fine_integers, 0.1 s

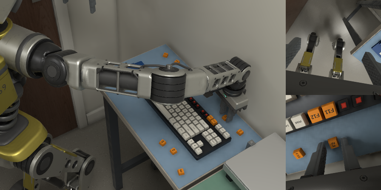R 344 -623 24, 0 -1 -100, 55 84 -1, 27. L 404 -3 206, 0 0 -100, 0 -100 0, 110. Base. Camera -493 -780 1025, 58 33 -75, 50 -87 0
34399,-62269,2376,8978,30090,-102,2710,40368,-348,20621,-31410,-5,7,11000,0,0,0

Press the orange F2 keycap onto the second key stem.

34472,-62225,1405,9035,30093,-90,2710,40361,-338,20623,-31412,-5,7,11000,0,0,1
